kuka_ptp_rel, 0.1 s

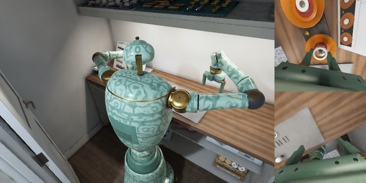R joints 127 74 -97 124 -118 129 -153, 370 -335 1087, -2 0 -100, -39 -92 1, 110. L joints 108 63 -108 99 122 -96 127, 488 364 936, -1 -1 -100, 89 -46 0, 45. Torso joints 297. Base. Camera -541 -443 1772, 62 48 -63, 54 -83 -10

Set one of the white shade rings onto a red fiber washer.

L: PTP_REL {A1 -0.52, A2 -0.06, A3 -0.03, A4 -0.09, A5 -0.55, A6 0.61, A7 -0.24}
L: GRIP(36.7)
